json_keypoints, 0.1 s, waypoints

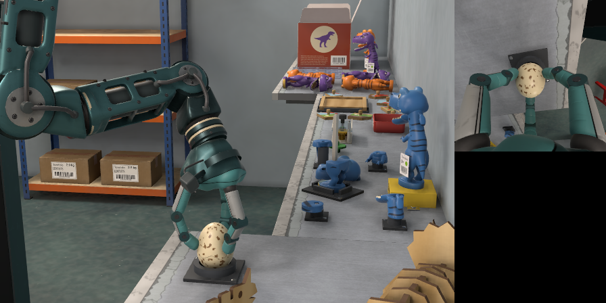R 266 88 57, 0 1 -100, -76 65 0, 48, tips 0 -32 152, 27 16 152, -30 17 151. Base. Camera 462 -888 457, -17 95 -25, 98 17 -1
{"arm": {"points": [265.8, 87.2, 177.3, 292.2, 66.0, 57.2, 240.2, 110.5, 57.5], "thumb": [0.0, -31.7, 151.8], "index": [27.4, 15.8, 151.9], "middle": [-29.6, 17.1, 151.4]}, "base": [0.0, 0.0, 0.000]}

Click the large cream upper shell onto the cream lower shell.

{"arm": {"points": [265.1, 88.2, 175.4, 293.2, 64.8, 55.6, 239.1, 111.6, 55.2], "thumb": [0.0, -33.9, 151.9], "index": [28.5, 16.4, 152.0], "middle": [-30.6, 17.6, 151.4]}, "base": [0.2, 0.0, 0.000]}
